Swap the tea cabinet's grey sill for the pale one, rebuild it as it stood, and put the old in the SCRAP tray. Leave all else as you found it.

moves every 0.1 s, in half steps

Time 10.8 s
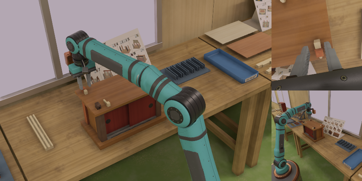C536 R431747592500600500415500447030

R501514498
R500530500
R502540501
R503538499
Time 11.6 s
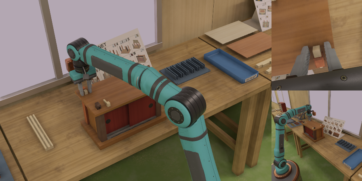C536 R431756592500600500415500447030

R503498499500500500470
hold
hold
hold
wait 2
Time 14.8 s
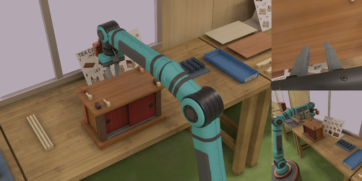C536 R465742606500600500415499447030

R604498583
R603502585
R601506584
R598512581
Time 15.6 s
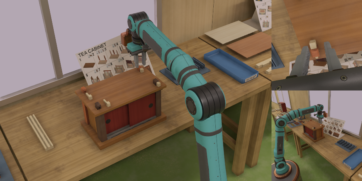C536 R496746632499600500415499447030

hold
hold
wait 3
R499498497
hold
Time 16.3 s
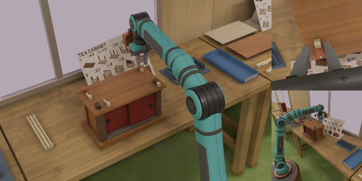C536 R497747633500600500415500447030

hold
hold
R499514497
R499530497
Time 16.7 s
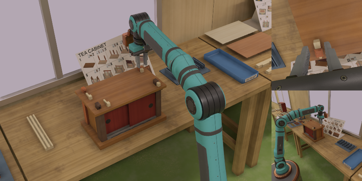C536 R497747633500600500415500447030

R499546497
R501546498
R501532498
hold
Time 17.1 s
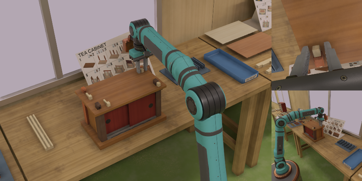C536 R497756633500600500415500447030

hold
R501498498500500500470
hold
hold
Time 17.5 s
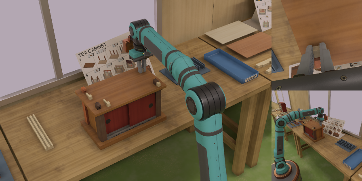C536 R497756633500600500415500447013

hold
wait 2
R507496488
R515496476
R525496459
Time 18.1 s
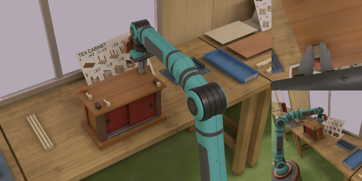C536 R498756631500600500415500447013

R530498451
R529496452
R524498461
R514498473
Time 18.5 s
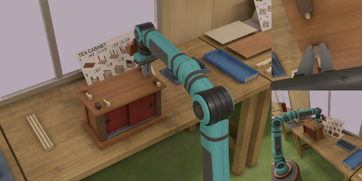C536 R502755624500600500415500447013

R508498484500500500517
hold
R502498497
hold
hold
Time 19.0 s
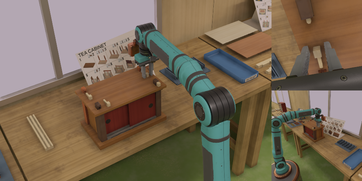C536 R503756622500600500415500447030

hold
R502486497
R503474495
R511460483
R519452469
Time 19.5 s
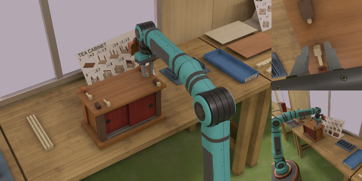C536 R504753622500600500415500447030

R535452444
R546460425
R553476415
R551490417
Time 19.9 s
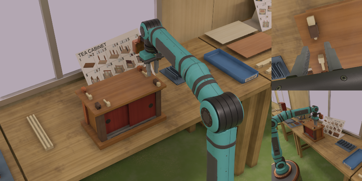C536 R510746611500600500415500447030

R540502435
R527506456
R515506476
hold
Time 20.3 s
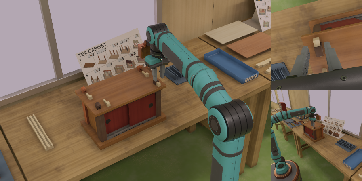C536 R516747602500600500415500447030

hold
hold
R499514497
R499530497
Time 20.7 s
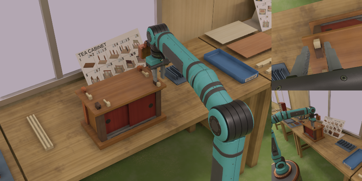C536 R516747602500600500415500447030

R499544497
R501546498
R501532498
hold
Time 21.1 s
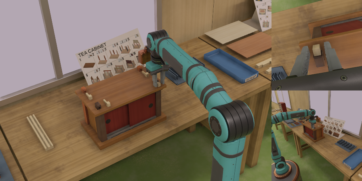C536 R516754602500600500415500447030

hold
R502498497500502500470
hold
R501498498
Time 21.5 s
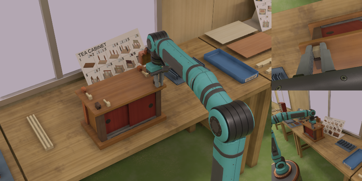C536 R516756601500600500415500448015

hold
hold
hold
R508496486
R516496474
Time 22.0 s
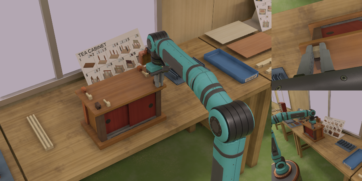C536 R517756601500600500414500448013

R525496459
R528498449
R521496450
R507494457
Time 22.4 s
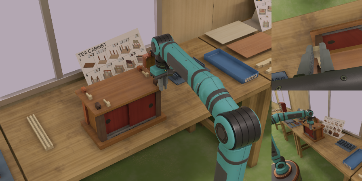C536 R521755593500600500414500448013

R480492471
R453494488
R437498511
R436500529
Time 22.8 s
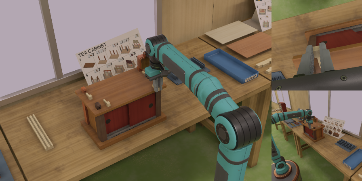C536 R513755592500600500415500448013

R446502535
R459502529
R475500518
R490500508500500500517
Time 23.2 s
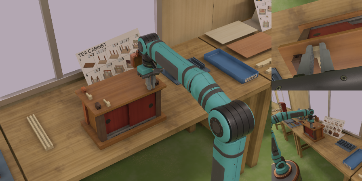C536 R506755597500600500415500448013

hold
hold
hold
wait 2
R501484498502498501500
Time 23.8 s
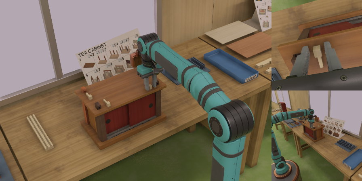C536 R506755597500600499415500448030

R499472497505498503520
R500466493511492505500
R498472487518486509500
R497480482526478511500
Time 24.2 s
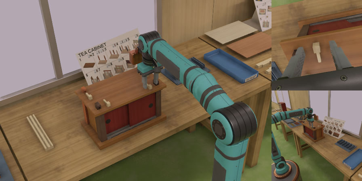C536 R506751596497600506417501444050

R495484478532474514500
R493486475537472514500
R491488475537472514500
R489490475537470512500
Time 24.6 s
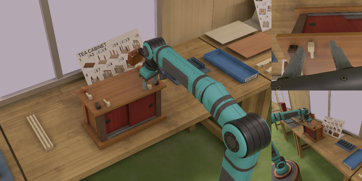C536 R504749592487596525428508431050

R487492475537470512500
R486494475538470510500
R485494473539470510500
R485494473539470508500
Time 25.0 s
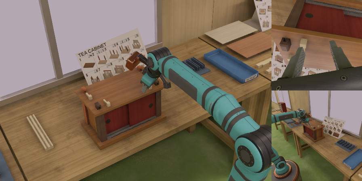C536 R502748588475587543440521423050

R484494474539470507500
R481496474539472506500
R479498473539472504500
R480500473541472504500
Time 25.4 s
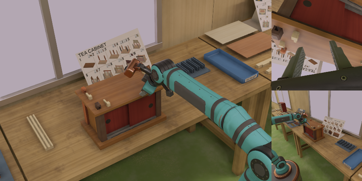C536 R499748585466576555451535420050

R481500472542472503500
R478502473540474502500
R477502474541474501500
R476504474543476501500
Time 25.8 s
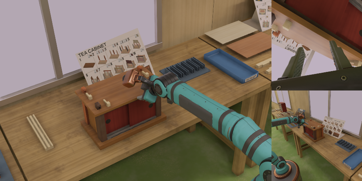C536 R494748580454559566465557425050

R476504474543476502500
R476506476544476500500
R477508477543478498500
R475512478545480498500
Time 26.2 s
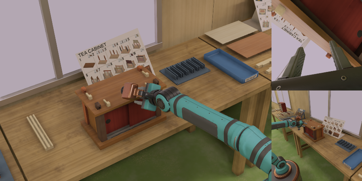C536 R491750577446543572474573436050

R476514478544482497500
R476516479546482496500
R475516482546484496500
R477518486545488494500
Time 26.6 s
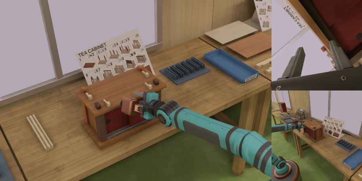C536 R486753573438522575482589459050

R479520487544492492500
R481520491543498489500
R484522494542506486500
R486522496539512484500
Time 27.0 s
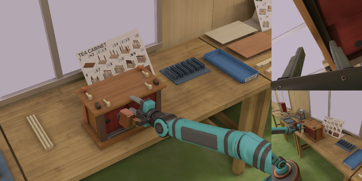C536 R483756572438507578489598483050

R490522499534518479500
R494518499528518480500
R497514500520516483500
R500508500512510489500
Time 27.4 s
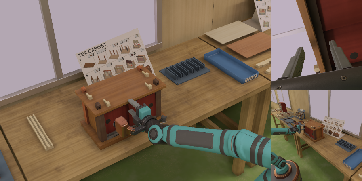C536 R482760572447500585499600499050

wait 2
R500498498
hold
R499498498
R494498507
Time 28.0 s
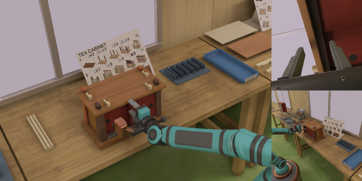C536 R482760572448500585500600500050

R487498519
R476500537
R466500554
R466500556
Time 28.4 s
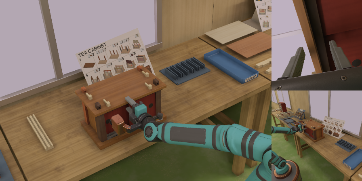C536 R478760579448500585500600500050

R475498547
R484498526
hold
hold
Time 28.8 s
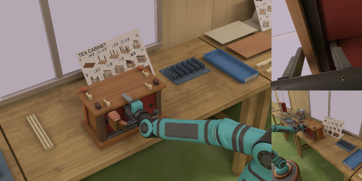C536 R475760584448500585500600500050

R501498499500500500460
R502498499500500500460
R502498499500500500460
R502496498500500500468
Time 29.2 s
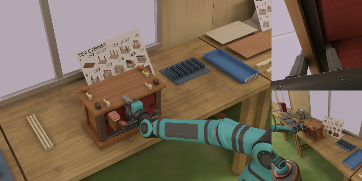C536 R475761584448500585500600500032

R501496497
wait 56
R501492498502500501500
R501490498503500503500
R501486498505500504500
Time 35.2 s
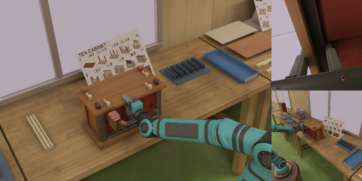C536 R475760584448501585500600500032

R501482498507500504500
R500474498
R500468497
R501460498
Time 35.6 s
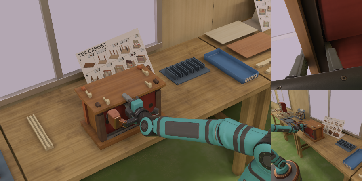C536 R475757584448500585499600500032

R501454498
R501444498
R502436497
R507432498
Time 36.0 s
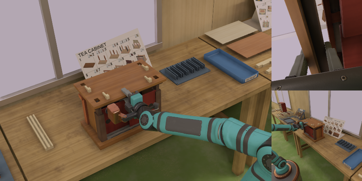C536 R475749584447500585499600499032

R517430503
R542438513
R570444521
R592456530
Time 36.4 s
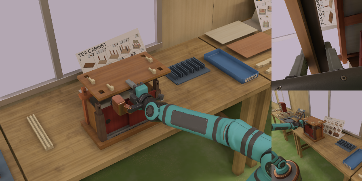C536 R482740587447500585499600500032

R600466534
R598474535
R593480537
R592482533507502503500
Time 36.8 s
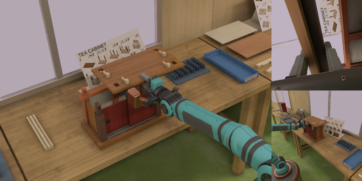C536 R498737593447500585499600500032

R595486535
R602488535
R609492540
R618496541
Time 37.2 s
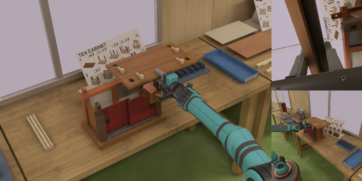C536 R515736599446499584499600501032

R623500545
R627506544
R629510538
R626514544
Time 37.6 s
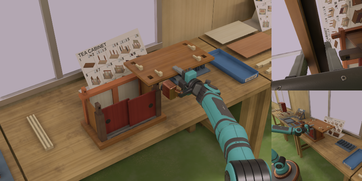C536 R536739606446499584499600500032

R625520541
R621528542
R618538540
R612550538
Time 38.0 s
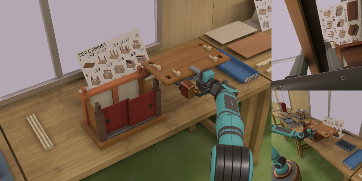C536 R557745613446499584499600500032

R606562536
R599576531
R589586528
R579596522
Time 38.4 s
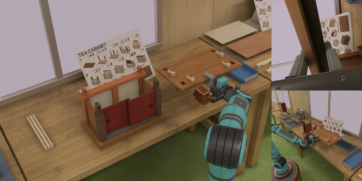C536 R572757618447499585499600501032

R572600520
R566604517
R563606517
R559604516
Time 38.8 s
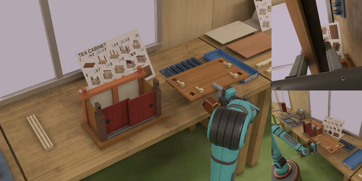C536 R584776621447499585499600501032

R558602514
R555600515
R549590514
R538570510
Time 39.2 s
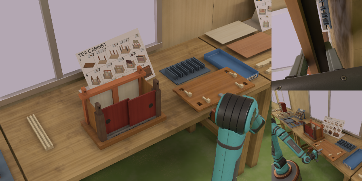C536 R595796624447499585499600501032

R525546504
R512520501
R504504499
hold
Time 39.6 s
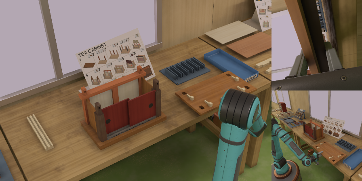C536 R597801624448499585499600500032

hold
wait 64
R500500498
R500510498
R500518500
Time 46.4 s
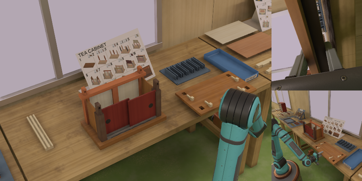C536 R597802624448499585499600500032

R500520500504498501500
R498516501
R499510498502498499500
R498506498
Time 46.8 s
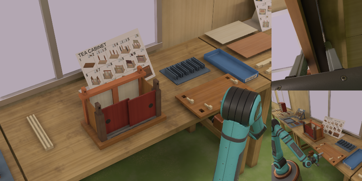C536 R597806625447500585499600500032

R498506498500500500500
hold
hold
R499500497500500500500
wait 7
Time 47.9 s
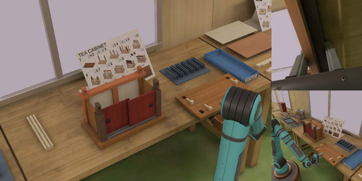C536 R597807624447500585500600500032

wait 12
R499500497500500500518
hold
hold
hold
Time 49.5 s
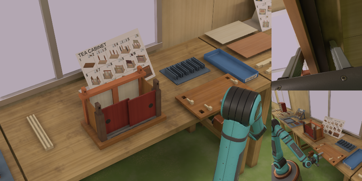C536 R597807624447500585500600500050

R504498491
R512498479
R524496459
R534494441502502501500
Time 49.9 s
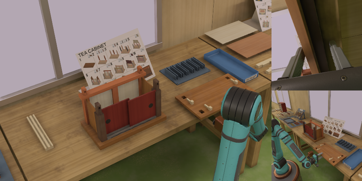C536 R599808623447500585500600500050

R536490441503506497476
R525482451505514491500
R523468474508522484500
R517454485511532479500
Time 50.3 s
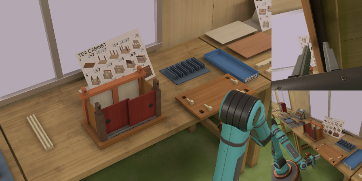C536 R605805614452500588504600502026

R517442491514536476500
R516434495515540474500
R514426498515540474500
R509418500511540474500
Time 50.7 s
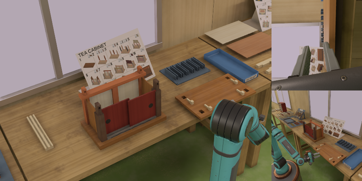C536 R608795613473498596520598508026

R501408496510540474500
R491400490509542475500
R473396479505542476500
R449396463498540481500
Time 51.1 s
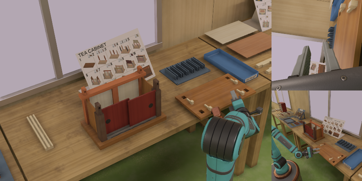C536 R607779612496495600537593506026

R426410446490534488500
R408432433480524496500
R395462425472512506500
R388488420465500511500
